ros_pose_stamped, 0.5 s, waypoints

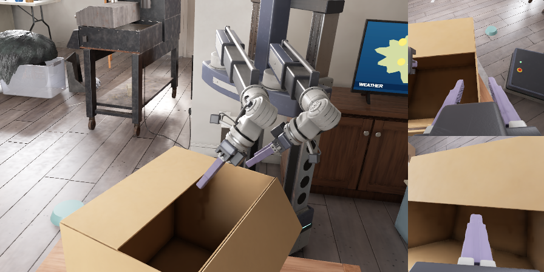R 652 483 861, 50 -28 -82, -83 -43 -36, 0. L 472 487 884, 28 -63 -72, -92 -40 0, 48. Camera 1157 1137 1382, -55 -72 -42, -80 59 4
right_pose: {position: {x: 0.6522, y: 0.4832, z: 0.8615}, orientation: {x: -0.790, y: 0.534, z: -0.300, w: 0.025}}
right_gripper: {position: 0.0000}
left_pose: {position: {x: 0.4716, y: 0.4873, z: 0.8838}, orientation: {x: 0.777, y: -0.508, z: 0.311, w: 0.204}}
left_gripper: {position: 0.0480}

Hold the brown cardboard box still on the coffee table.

right_pose: {position: {x: 0.6522, y: 0.4832, z: 0.8015}, orientation: {x: -0.790, y: 0.535, z: -0.299, w: 0.027}}
right_gripper: {position: 0.0003}
left_pose: {position: {x: 0.4716, y: 0.4873, z: 0.8238}, orientation: {x: 0.777, y: -0.510, z: 0.310, w: 0.201}}
